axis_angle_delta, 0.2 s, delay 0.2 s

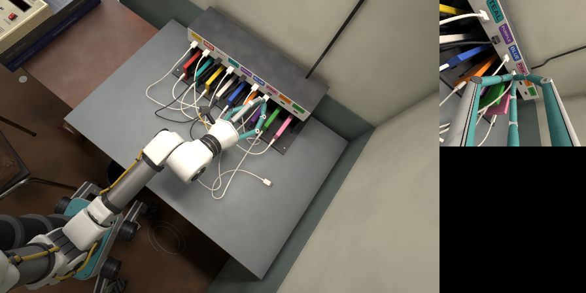R 578 -511 148, 88 -42 -22, -23 -78 58, 1, tips 0 -8 199, 5 4 198, -5 4 199. Base. Camera 180 -464 841, 32 3 -95, 33 -94 8

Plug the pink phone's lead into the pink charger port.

position: 0.3 -0.1 -0.1; gripper: 1.3; thumb: 0.0 1.5 -0.6; index: -1.8 -1.1 -0.9; middle: 1.8 -1.3 -0.9
base: 0.0 0.0 0.0
